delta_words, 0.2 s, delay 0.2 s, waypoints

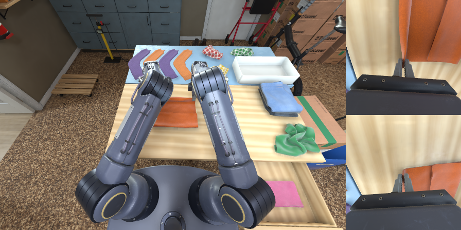R 134 683 563, 0 100 -5, -3 -5 -100, 6. L -108 683 566, 0 100 -5, -3 -5 -100, 6. Base. Camera 1527, 0 84 54, 100 0 0

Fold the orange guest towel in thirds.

R up 29 near 29 tipaway 8 open 1 L up 29 near 29 tipaway 8 open 1 B500500500
